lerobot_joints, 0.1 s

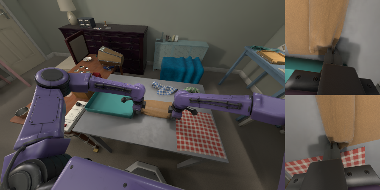R joints 113 29 53 106 -56 -72 -5, 467 -106 15, 0 0 -100, 100 2 0, 3. L joints 108 36 59 108 -60 -78 0, 461 125 16, 0 0 -100, -100 -2 0, 6. Torso joints 637. Base. Camera 125 18 591, 65 15 -75, 23 -97 0
{"right_j1.pos": 112.7, "right_j2.pos": 29.0, "right_j3.pos": 53.0, "right_j4.pos": 105.5, "right_j5.pos": -55.9, "right_j6.pos": -71.8, "right_j7.pos": -4.7, "right_grip.pos": 4, "left_j1.pos": 107.9, "left_j2.pos": 36.0, "left_j3.pos": 58.6, "left_j4.pos": 108.2, "left_j5.pos": -59.9, "left_j6.pos": -78.2, "left_j7.pos": -0.3, "left_grip.pos": 6, "t1.pos": 636.7, "forward.pos": 0.0, "left.pos": 0.0, "turn_left.pos": 0.0}

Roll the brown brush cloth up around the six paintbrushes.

{"right_j1.pos": 113.4, "right_j2.pos": 29.5, "right_j3.pos": 52.9, "right_j4.pos": 106.8, "right_j5.pos": -55.4, "right_j6.pos": -72.2, "right_j7.pos": -4.6, "right_grip.pos": 4, "left_j1.pos": 108.7, "left_j2.pos": 36.3, "left_j3.pos": 58.2, "left_j4.pos": 109.7, "left_j5.pos": -59.8, "left_j6.pos": -78.4, "left_j7.pos": 0.7, "left_grip.pos": 5, "t1.pos": 636.4, "forward.pos": 0.0, "left.pos": 0.0, "turn_left.pos": 0.0}
